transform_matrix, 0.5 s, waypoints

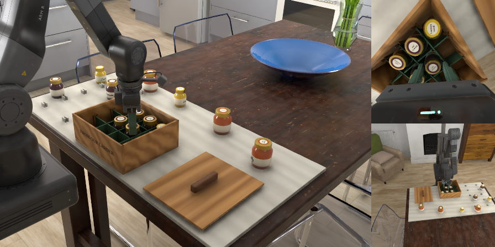R 406 -26 91, 0 0 -100, -55 -84 0, 48. Base. Camera -188 -888 697, 59 63 -50, 74 -67 2
matrix: 0.837 -0.547 -0.002 0.406 -0.547 -0.837 0.002 -0.026 -0.003 -0.001 -1.000 0.091; gripper: 0.048
base: 0.000 0.000 0.000

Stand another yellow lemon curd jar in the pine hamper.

matrix: 0.837 -0.547 -0.002 0.408 -0.547 -0.837 0.002 -0.026 -0.003 -0.001 -1.000 0.104; gripper: 0.042
